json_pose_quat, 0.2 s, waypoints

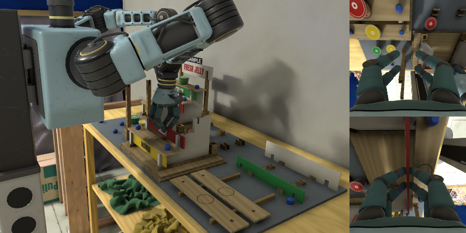R 348 -26 117, -5 1 -100, -100 1 6, 0, tips 19 -8 130, 19 8 130, -19 8 131, -19 -8 131. L 463 150 240, 0 0 -100, -1 -100 0, 30, tips 19 23 131, 19 -23 131, -19 -23 131, -19 23 131. Base. Camera -164 -862 477, 53 79 -31, 84 -55 3
{"right": {"position": [0.348, -0.026, 0.117], "rotation": [0.016, 0.702, -0.712, -0.023], "gripper": 0.000, "thumb": [0.019, -0.008, 0.130], "index": [0.019, 0.008, 0.130], "middle": [-0.019, 0.008, 0.131], "ring": [-0.019, -0.008, 0.131]}, "left": {"position": [0.463, 0.150, 0.240], "rotation": [0.002, 1.000, -0.005, -0.002], "gripper": 0.030, "thumb": [0.019, 0.023, 0.131], "index": [0.019, -0.023, 0.131], "middle": [-0.019, -0.023, 0.131], "ring": [-0.019, 0.023, 0.131]}, "base": [0.000, 0.000, 0.000]}

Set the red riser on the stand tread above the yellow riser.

{"right": {"position": [0.347, -0.028, 0.142], "rotation": [0.014, 0.701, -0.712, -0.020], "gripper": 0.037, "thumb": [0.019, -0.030, 0.131], "index": [0.019, 0.030, 0.131], "middle": [-0.019, 0.030, 0.131], "ring": [-0.019, -0.030, 0.131]}, "base": [0.000, -0.001, 0.000]}
